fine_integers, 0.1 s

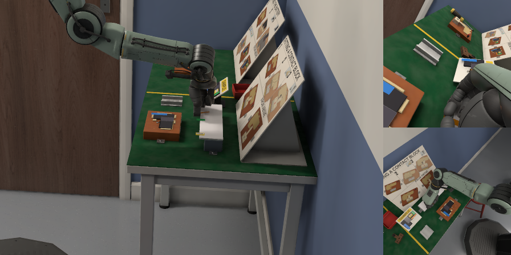R 636 -41 37, 3 -1 -100, 39 92 0, 0, tips 22 45 129, 25 65 131, 8 53 90, -13 48 80. Base. Camera 30 -1814 861, 29 86 -42, 96 -29 5
63588,-4060,3680,6207,30459,-44,0,2160,4487,12851,2482,6492,13075,816,5255,8992,-1333,4849,7973,0,0,0

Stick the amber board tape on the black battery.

63588,-4056,3684,6206,30459,-43,0,2214,4405,12785,2470,6367,13071,816,5252,8840,-1333,4849,7874,-23,0,0
